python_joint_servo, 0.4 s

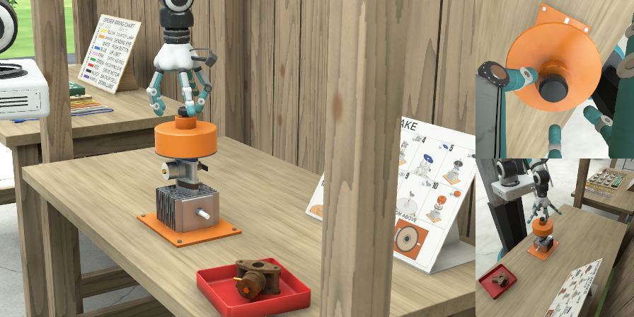R joints 4 12 128 0 40 -165, 459 -26 1029, -1 0 -100, -95 32 0, 79, tips 0 -46 146, 112 -36 130, 28 39 147, -28 39 147, -112 -37 130. Torso joints 762. Base. Camera 30 -1671 1395, 32 91 -28, 94 -33 0
arm.servo_j([0.069, 0.210, 2.235, -0.004, 0.702, -2.886])
arm.gripper.move(0.079)
arm.move_thumb(0.000, -0.046, 0.146)
arm.move_index(0.112, -0.036, 0.130)
arm.move_middle(0.028, 0.039, 0.147)
arm.move_ring(-0.028, 0.039, 0.147)
arm.move_little(-0.112, -0.037, 0.130)
torso.move(0.762)
base.move(0.000, 0.000, 0.000)

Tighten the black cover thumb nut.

arm.servo_j([0.101, 0.238, 2.194, -0.004, 0.712, -2.912])
arm.gripper.move(0.080)
arm.move_thumb(0.000, -0.048, 0.146)
arm.move_index(0.113, -0.036, 0.130)
arm.move_middle(0.028, 0.038, 0.147)
arm.move_little(-0.113, -0.036, 0.129)
base.move(0.000, -0.001, -0.001)
